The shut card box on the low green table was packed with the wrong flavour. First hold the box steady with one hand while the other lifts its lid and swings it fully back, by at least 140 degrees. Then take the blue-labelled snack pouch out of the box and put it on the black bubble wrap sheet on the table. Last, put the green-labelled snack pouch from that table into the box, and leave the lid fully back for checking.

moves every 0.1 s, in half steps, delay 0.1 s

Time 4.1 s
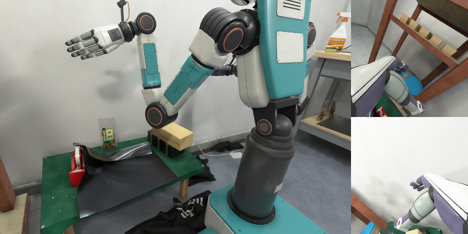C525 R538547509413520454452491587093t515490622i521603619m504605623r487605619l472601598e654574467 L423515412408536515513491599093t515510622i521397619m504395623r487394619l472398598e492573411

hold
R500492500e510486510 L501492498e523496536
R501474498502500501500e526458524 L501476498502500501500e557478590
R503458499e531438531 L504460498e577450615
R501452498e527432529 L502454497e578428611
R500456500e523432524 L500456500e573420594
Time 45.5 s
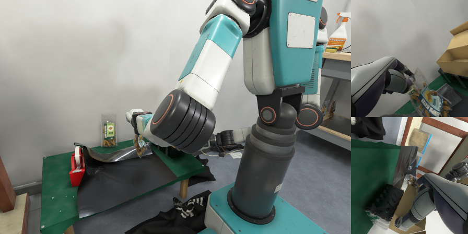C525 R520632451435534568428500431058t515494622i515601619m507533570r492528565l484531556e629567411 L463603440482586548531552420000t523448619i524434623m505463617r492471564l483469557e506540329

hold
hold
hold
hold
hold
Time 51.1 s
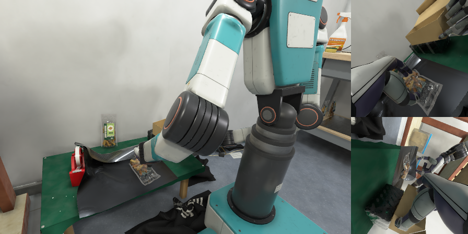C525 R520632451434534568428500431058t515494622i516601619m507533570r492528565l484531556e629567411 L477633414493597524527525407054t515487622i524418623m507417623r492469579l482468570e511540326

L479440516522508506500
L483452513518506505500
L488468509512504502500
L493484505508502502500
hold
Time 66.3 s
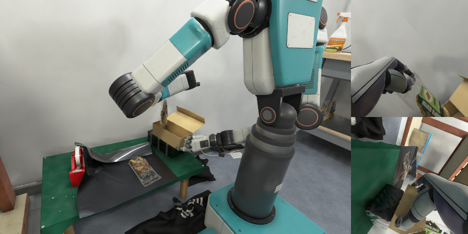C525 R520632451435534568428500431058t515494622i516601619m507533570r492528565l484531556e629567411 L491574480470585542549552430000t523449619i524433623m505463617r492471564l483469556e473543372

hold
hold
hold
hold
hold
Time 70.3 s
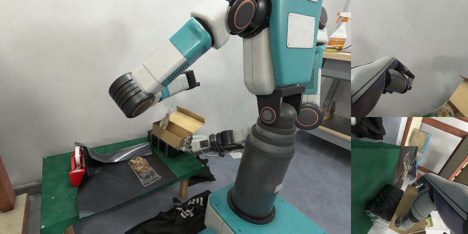C525 R520632451435534568428500431058t515494622i516601619m507533570r492528565l484531556e629567411 L491574480470585542549552430000t517445617i524439623m505462618r492471564l483469556e473543372

Rt502515501i500491502
Lm500497500
hold
Rt501513502i500490503
Lt500499500i499505499m501494503r499501497l500500498
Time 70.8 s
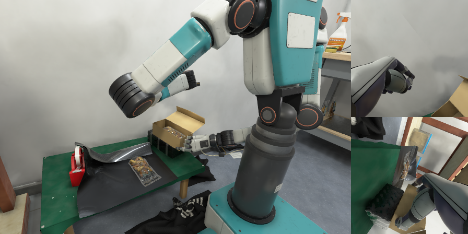C525 R520632451435534568428500431057t515495622i516602619m507533570r492528565l484531556e629567411 L491574480470585542549552430000t516445617i524439623m505461617r492471564l483469556e473543372

Lt499508503i499500500m501490505
Li499500500r499500500l501500502
L504508498498500499500t498509502i500499500m501490504l501501504
L508528493493500496500t498519505i501492501m500485505r500499505l501500505
L514552487487500490500t497534505i501482501m501470505r500498510l500500509
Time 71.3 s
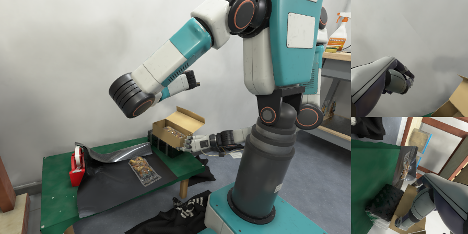C525 R520632451435534568428500431058t515494623i516601619m507533570r492528565l484531556e629567411 L491575480470586542550551430000t517448618i524437623m505456619r492472564l483469557e473544372

L519574483482500487500t497537503i500480500m500462503r500499508l499498512
L523590479478498485500t499527500m500474500e515516502
L526596478478498483500m500487499r499499503e516516504
L522592481479498484500t500505499r499499503e518518505
L519582483482500487500t500501500e515518506
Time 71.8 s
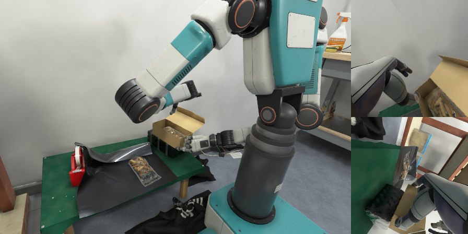C525 R520632451435534568428500430058t515494623i516601619m507533570r492528565l484531556e629567411 L497596475481595526556532423057t515488622i524416624m506417623r492470575l481468569e477548372

L514568487487500490500r500499502l501500501e515514506
L509560492491500492500l501500501e515512506
L509556496491500495500e514514508
L506556497493500496500e513514510
L504548498496500495500
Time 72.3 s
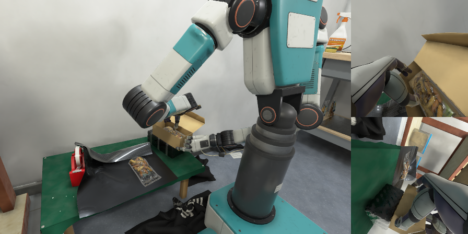C525 R520632451435534568428500431058t515494623i516601619m507533570r492528565l484531556e629567411 L501616471490598514558517420059t515489622i524416624m506416623r491469578l482468570e482552374

L501538498
L501530498
L502526501t500499500i500497500
L500522500t500493500m500504500r500501499l501500499
Lt501487498i499502500m500507499r500501496l501501497
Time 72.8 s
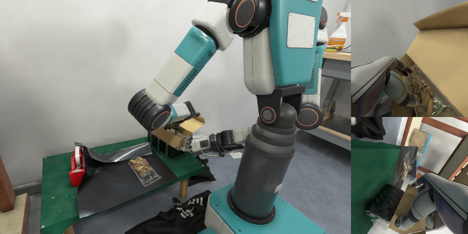C525 R520632451435534568428500430058t515494623i516601619m507533570r492528565l484531556e629567411 L501627471492599512558515420058t515489622i524415623m506416623r491468578l482468570e485555375

L499506497t501484497i499505500m500509498l502501496
Lt501488498m500507499r500501496l502501496
Lt500494499i500502500m500504500r500501496l502500496
Lt500498500r500501496l501500496
Lt501492498i500505500m500505499r500501496l501501496
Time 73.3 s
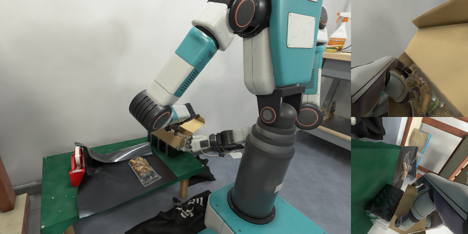C525 R520632451435534568428500431058t515494623i516601619m507533570r492528565l484531556e629567411 L501628471492599512558515420042t515477621i523417623m506423622r492470573l483469564e485555375

Lt501487497i500508500m500508499r500501496l501501496
Lt501485497i500509500m500509499r500501496
Lt501487497i499508499m500508499r500501496l500500498
Lt501489497i499508499m500508498r500501496l500499498
Lt501487496i499510498m500510498r500500496
